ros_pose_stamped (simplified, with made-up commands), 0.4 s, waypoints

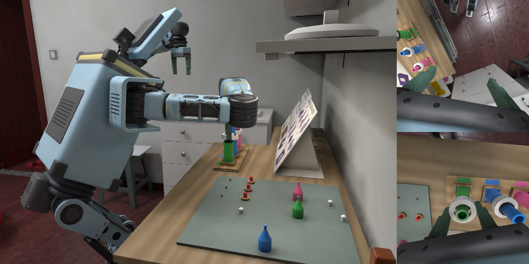R 473 -240 145, -1 -1 -100, 60 80 -1, 51. L 484 120 403, 0 0 -100, 0 100 0, 110. Base. Camera -384 -1179 476, 58 78 -24, 80 -60 -3
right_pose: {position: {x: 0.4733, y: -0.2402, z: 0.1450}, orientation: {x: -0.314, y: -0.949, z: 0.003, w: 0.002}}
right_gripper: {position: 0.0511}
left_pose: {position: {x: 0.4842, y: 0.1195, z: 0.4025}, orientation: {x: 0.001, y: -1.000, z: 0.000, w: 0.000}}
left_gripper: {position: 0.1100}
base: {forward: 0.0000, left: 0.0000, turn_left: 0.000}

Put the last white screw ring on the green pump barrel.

right_pose: {position: {x: 0.4733, y: -0.2402, z: 0.1352}, orientation: {x: -0.314, y: -0.949, z: 0.003, w: 0.001}}
right_gripper: {position: 0.0411}
left_pose: {position: {x: 0.4840, y: 0.1196, z: 0.4026}, orientation: {x: 0.001, y: -1.000, z: 0.000, w: 0.000}}
base: {forward: -0.0001, left: 0.0001, turn_left: 0.000}
